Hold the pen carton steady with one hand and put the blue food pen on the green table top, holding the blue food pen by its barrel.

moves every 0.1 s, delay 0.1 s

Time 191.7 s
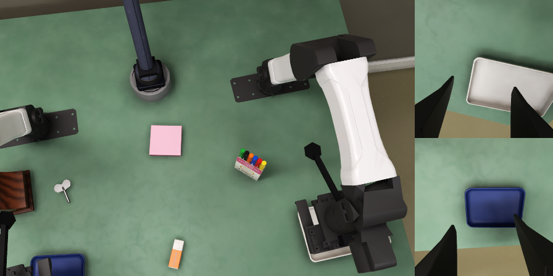C572 R412709250500600503598500521075 L557711283499600503598500522075

hold
R508497504501502498500 L497498502498498499500
R521494509502505494500 L492495505495495497500
R535490515503508491500 L486489510492492496500
R548488520505511488500 L480483513489490494500
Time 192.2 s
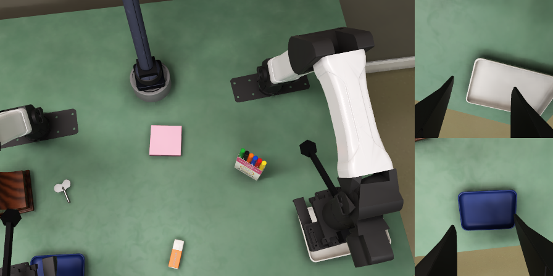C572 R417708253505600505598494517075 L555710285501600499597499526075

R557488525507513486500 L477479515487489493500
R559490527509513486500 L477477516486488493460
R557494527512513488500 L478477517487488493460
R556499526514512489500 L478477517487487493460
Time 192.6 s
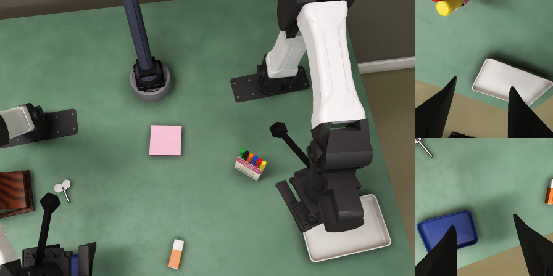C572 R439704262524596513597476499075 L547701290511598482591497540057

R556503525515512489500 L478478517487487493474
R557507525516511490500 L479478518487487493500
R555509524518510492500 L479480519487487492500
R553510523519509494500 L480483518488487492500
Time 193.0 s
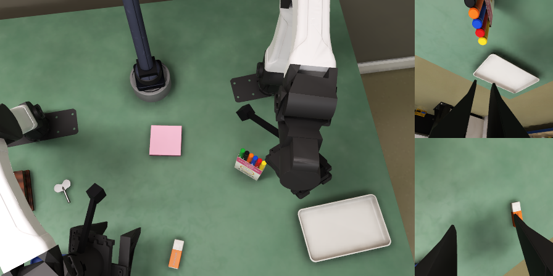C572 R461705271540588526591465478075 L538693296524592468583498556020

R552510524519508496500 L481488518488488493500
R550510525520507497500 L483492516487487493500
R550509525521507497500 L485497516487487492500
R550509522521506498500 L486502514487487492500
